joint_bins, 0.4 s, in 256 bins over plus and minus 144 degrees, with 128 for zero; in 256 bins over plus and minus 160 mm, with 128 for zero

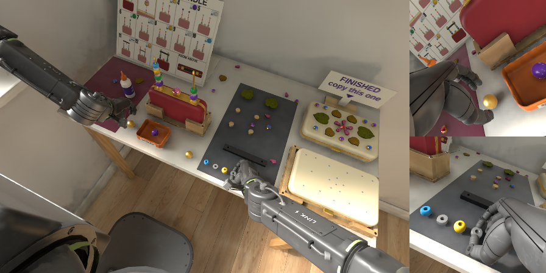R joints 56 66 -111 108 -17 -23 129, 409 -229 7, 0 42 -91, 100 -1 0, 6, tips 15 25 90, 15 50 92, 5 37 56, -8 34 51, -18 33 46. L joints 77 41 -127 118 16 -69 119, 426 165 41, -1 0 -100, -99 -17 1, 45, tips 13 -11 104, 20 -68 105, 6 -68 105, -8 -34 55, -18 -33 50. Torso joints 787. Base. Camera 149 -220 644, 47 17 -87, 41 -91 4

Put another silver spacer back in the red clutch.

144 125 121 135 146 122 119 0 128 126 129 128 130 129 128 129 127 128 129 127 128 129 127 128 128 128 128 128 128 128 143 128 128 128 128 128 128 128 128 128 128 128 128 128 128 128 128 128 128 128
